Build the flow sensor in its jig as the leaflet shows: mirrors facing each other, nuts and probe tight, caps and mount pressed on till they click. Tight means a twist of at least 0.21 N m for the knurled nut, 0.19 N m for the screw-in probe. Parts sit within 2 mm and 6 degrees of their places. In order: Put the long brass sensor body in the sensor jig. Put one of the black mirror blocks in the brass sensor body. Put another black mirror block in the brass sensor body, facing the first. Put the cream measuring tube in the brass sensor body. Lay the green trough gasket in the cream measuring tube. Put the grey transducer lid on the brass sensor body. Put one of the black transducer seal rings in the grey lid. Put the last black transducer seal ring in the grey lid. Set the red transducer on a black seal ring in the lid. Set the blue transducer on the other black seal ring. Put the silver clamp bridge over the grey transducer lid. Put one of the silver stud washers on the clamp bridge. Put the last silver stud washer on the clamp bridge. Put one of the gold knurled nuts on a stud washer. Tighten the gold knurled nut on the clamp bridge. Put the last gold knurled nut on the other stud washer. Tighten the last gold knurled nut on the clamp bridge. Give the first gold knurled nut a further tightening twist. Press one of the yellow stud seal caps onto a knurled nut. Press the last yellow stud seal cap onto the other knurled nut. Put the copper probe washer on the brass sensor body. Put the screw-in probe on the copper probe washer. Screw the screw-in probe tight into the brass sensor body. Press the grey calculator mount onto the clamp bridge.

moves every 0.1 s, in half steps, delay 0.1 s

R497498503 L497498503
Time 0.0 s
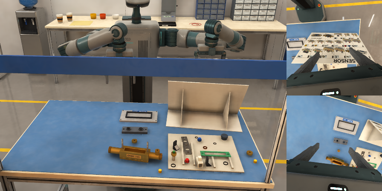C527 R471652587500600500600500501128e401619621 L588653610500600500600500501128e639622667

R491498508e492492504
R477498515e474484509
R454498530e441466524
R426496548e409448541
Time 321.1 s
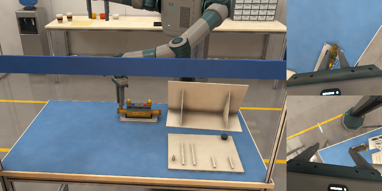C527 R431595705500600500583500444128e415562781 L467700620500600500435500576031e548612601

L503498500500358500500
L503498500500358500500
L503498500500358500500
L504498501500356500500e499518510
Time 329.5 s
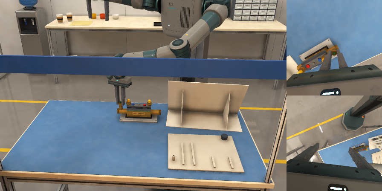C527 R431595705500600500583500444128e415562781 L467701619500600500417500555023e548612601

L504498501500628500500
L504498501500630500500
L504498501500630500500
L504498501500630500500
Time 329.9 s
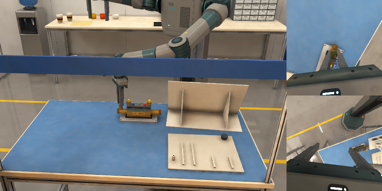C527 R431595705500600500583500444128e415562781 L467701619500600500476500597023e547609601

L504498501499630502500
L504498501499630502500
L504498501500630500500
L504496501500628500500
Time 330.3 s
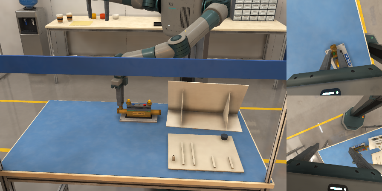C527 R431595705500600500583500444128e415562781 L467701619500600500551500586023e546606600

L503496500500630500500
L503496500500630500500
L503496500500632500500
L502496501499632502500
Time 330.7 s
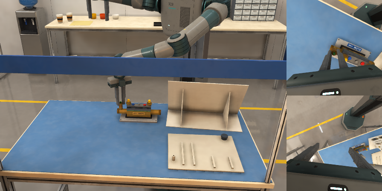C527 R431595705500600500583500444128e415562781 L467701619500600500596500528024e545604600

L503498503499632502500
L504498501500632500500
L503498500500632500500
L503498500500632500500
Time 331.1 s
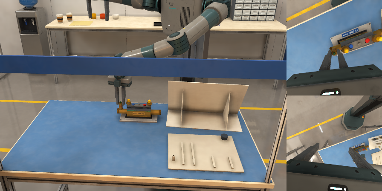C527 R431595705500600500583500444128e415562781 L467701620500600500588500453024e544603600

L503498500500608500500
L503496500500568500500
hold
hold
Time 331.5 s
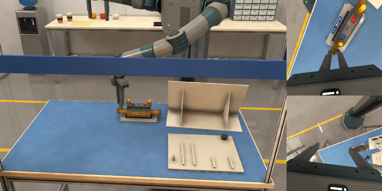C527 R431595705500600500583500444128e415562781 L467701619500600500550500414023e544602600

hold
hold
L504498501499504502515
L504498501499502502507
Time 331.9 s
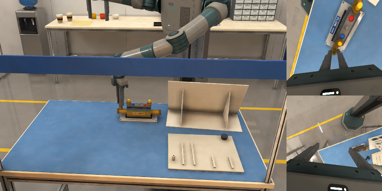C527 R431595705500600500583500444128e415562781 L467701619500600500549500413025e544602600

hold
hold
L502494501
L502482501
L502466501
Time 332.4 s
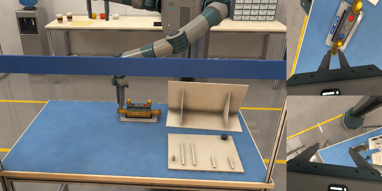C527 R431595705500600500583500444128e415562781 L467700619500600500548500412030e544601600

L507440498
L514418493500496500500
L531408479500486500500
L551412461500474500515
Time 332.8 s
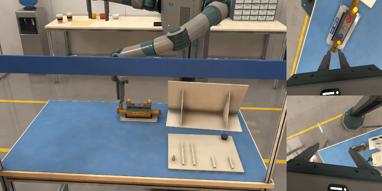C527 R431595705500600500583500444128e415562781 L468690619500600500549500413030e547593596

L577434439501462498500
L594456425503452500500
L605478415503446500500
L609492414501444498500
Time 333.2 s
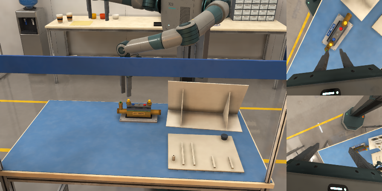C527 R431595705500600500583500444128e415562781 L480680608499600500568500426045e561587584

L609504414501444498500
L610510415501444498500e600496456
L610516415500444500500
L610518415500444500500
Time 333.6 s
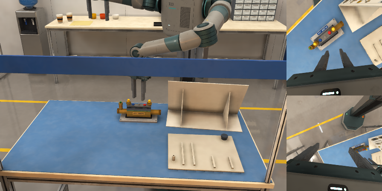C527 R431595705500600500583500444128e415562781 L498681593500600500588501453045e580586575

L613520417500444500500
L615520422501444498500
L620520428501444498500
L622520435498446499500
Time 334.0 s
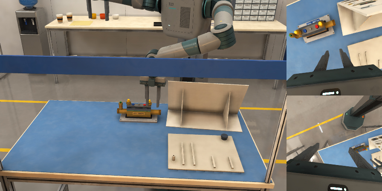C527 R431595705500600500583500444128e415562781 L517684579500600500599501485045e600587571

L627520442498446499500
L627520447500444500500e612502497
L631520456500444500500
L634518461500444500500
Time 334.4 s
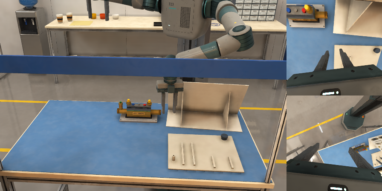C527 R431595705500600500583500444128e416562781 L538688569500600500598500518045e620588570

L636520468500444500500
L637520474500444500500
L637520479501444498500
L639520483501444498500e611498530
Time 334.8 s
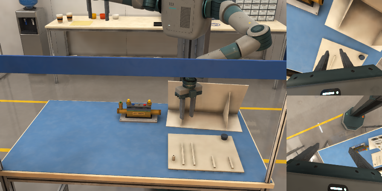C527 R431595705500600500583500444128e415562781 L561692564499600500587501549045e641589573

L638520485500444500500e607496534
L637526486500446500500e601496538
L634532487500446500500
L628542487500448500500
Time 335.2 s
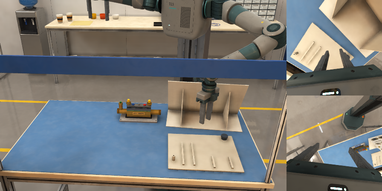C527 R431595705500600500583500444128e415562781 L584696561499600500566500575045e660588580

L611552489500456500500
L590558492501464498500
L560554493498476499500
L534548497498486499500
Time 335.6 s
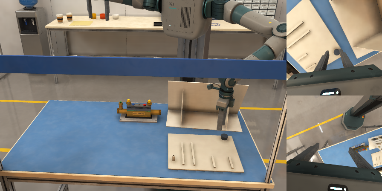C527 R431595705500600500583500444128e415562781 L603705559500600501545500589045e669590585

L517536498
L509524502500498500500
L504512501
hold
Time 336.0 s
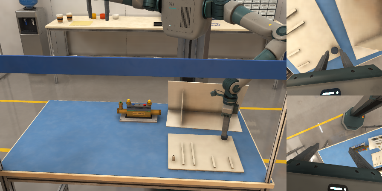C527 R431595705500600500583500444128e415562781 L606711558500600500541500591045e668592585

L500500503
hold
hold
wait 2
L499500504
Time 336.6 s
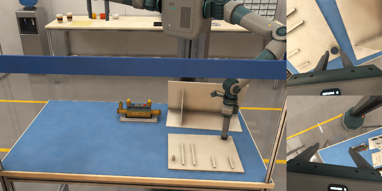C527 R431595705500600500583500444128e415562781 L606711558500600500541500591045e668593585

hold
hold
hold
L502512501
L502524504
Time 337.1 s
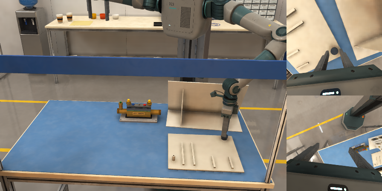C527 R431595705500600500583500444128e415562781 L605712559500600500541500591045e668593585

L502530504
L502528501
hold
L502508501
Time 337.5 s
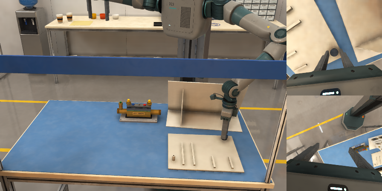C527 R431595705500600500583500444128e415562781 L606717559500600500541500591045e666595585

hold
hold
L500498503500498500480
hold
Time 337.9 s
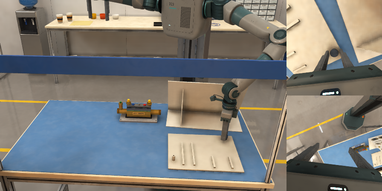C527 R431595705500600500583500444128e415562781 L606717559500600500541500591043e666596585

hold
hold
L502498501
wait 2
L502484501
L497466500
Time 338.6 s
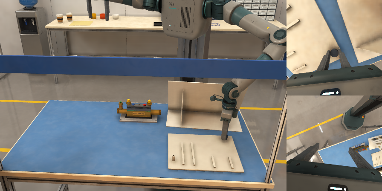C527 R431595705500600500583500444128e415562781 L606717559500600500541500591034e666595585

L482440503e504470495
L460426508500498500500
L426426511500496500500
L396436512500492500500
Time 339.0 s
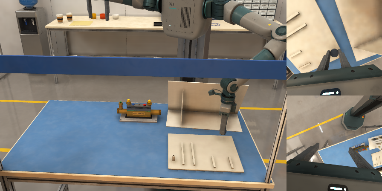C527 R431595705500600500583500444128e415563781 L600706560500600500540500592034e666591584

L376454514500492500500
L367468516501492498500
L362478518500492500500
L361484517500490500500e380512462
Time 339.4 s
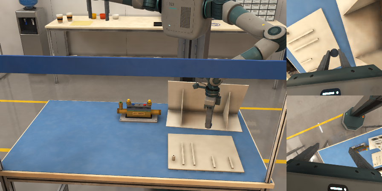C527 R431595705500600500583500444128e415563781 L577700562500600500535499594034e651592577

L362488518499490502500e378512468
R503498503 L362488518499490502500e376512474
L362488518499490502500e370514480
L362488518499490502500
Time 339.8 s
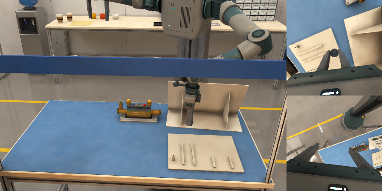C527 R431595705500600500583500444128e415562781 L554698564500600500529500596034e630594572

L362488518499492502500
L362488518499492502500
L363488521499490502500
L366490526500490500500
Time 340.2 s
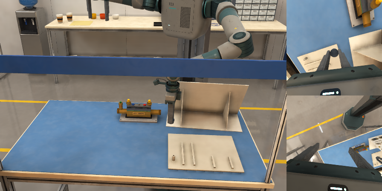C527 R431595705500600500583500444128e415562781 L529696567500600500524500597034e608597572

L369490539500490500500
L375488552499492502500
L387488573499492502500
L402488590499490502500e399504530
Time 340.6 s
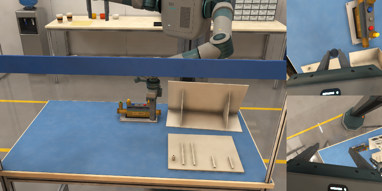C527 R430595705500600500583500444128e415562781 L507695575500600500519500598034e588599575

L425488609499490502500
L447488623499490502500
L466488631502492501500
L479488631502492501500
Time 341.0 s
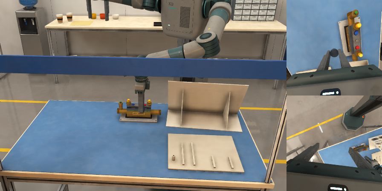C527 R430595705500600500583500444128e415562781 L496693595500600499513501599034e576599580

L488490620502492501500
L495494603500492500500
L497500578
L498504556
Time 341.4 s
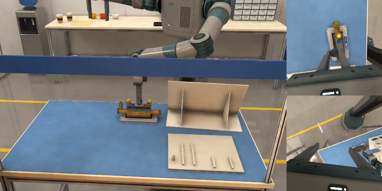C527 R431595705500600500583500444128e415562781 L494692613500600499508501600034e570601583

L500506534503498500500
L502506520
hold
L502500504500500500500
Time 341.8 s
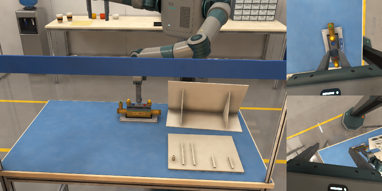C527 R431595705500600500583500444128e415562781 L493694618500600501507499600034e568602584

hold
hold
hold
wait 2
L506498499
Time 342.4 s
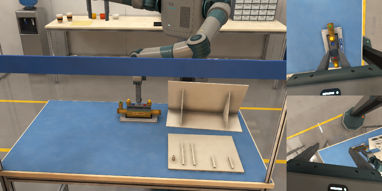C527 R431595705500600500583500444128e415562781 L493694618500600500508500600034e568602584

hold
L506498499
hold
hold
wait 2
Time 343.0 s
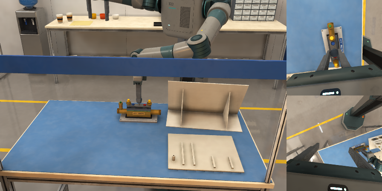C527 R431595705500600500583500444128e415562781 L494694618500600500508500600034e568602584

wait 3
L503504500
L501510498
L501514498499500502500
L501514498
L503514500
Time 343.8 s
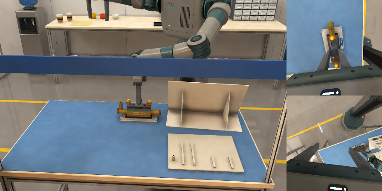C527 R431595705500600500583500444128e415562781 L493696617500600500508500600034e568604584

L503516500
L502514501
L502512501
L503508503
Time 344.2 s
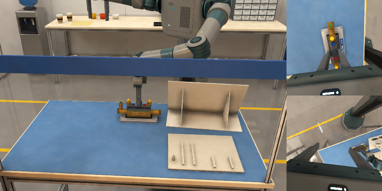C527 R431595705500600500583500444128e415562781 L493698617500600500508500600034e568605585

hold
L503506500
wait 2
L503504500
L503500500
L503498500
L503496500
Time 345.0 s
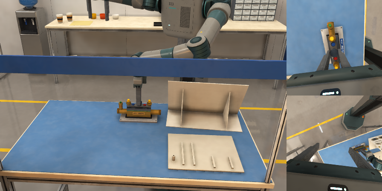C527 R431595705500600500583500444128e415562781 L493698617500600500508500600034e568605585

L503494500
hold
hold
L503494500498500499515
L503494500498500499508
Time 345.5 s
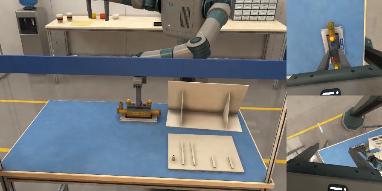C527 R431595705500600500583500444128e415562781 L493698617500600500508500600036e568605585

hold
hold
L503494503
L503482503
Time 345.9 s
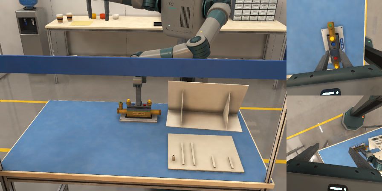C527 R431595705500600500583500444128e415562781 L493697617500600499507501600042e568604585

L508460506
L513436513
L527422530e507452482
L544420553
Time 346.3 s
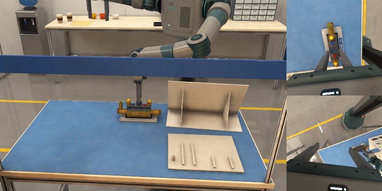C527 R431595705500600500583500444128e415562781 L495689619500600499508501600042e569599583

L559426573
L569436583
L570446587
L569454586
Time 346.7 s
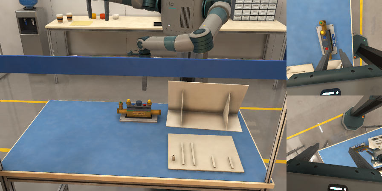C527 R431595705500600500583500444128e415562781 L505677632500600499508501600042e570594581

L561462577
L551468564
L540476549
L529482534
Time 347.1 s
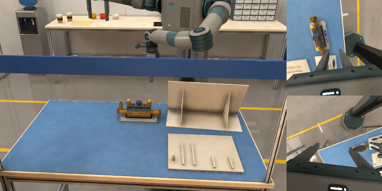C527 R431595705500600500583500444128e415562781 L514671644500600499507501600042e569593581

L520488522
L513492513
L509496508
L505498504
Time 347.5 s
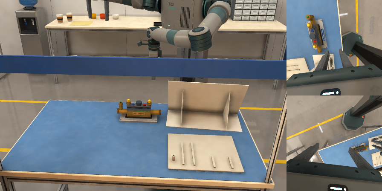C527 R431595705500600500583500444128e415562781 L516670647500600499508501600042e568592581

hold
hold
hold
hold
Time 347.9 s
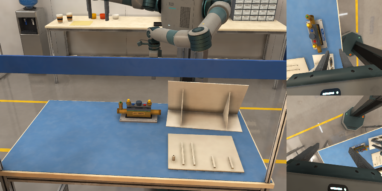C527 R431595705500600500583500444128e415562781 L516670647500600499508501600042e568593581

hold
hold
hold
hold
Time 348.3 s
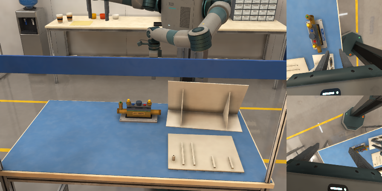C527 R431595705500600500583500444128e415562781 L516670647500600499508501600042e568593581

done
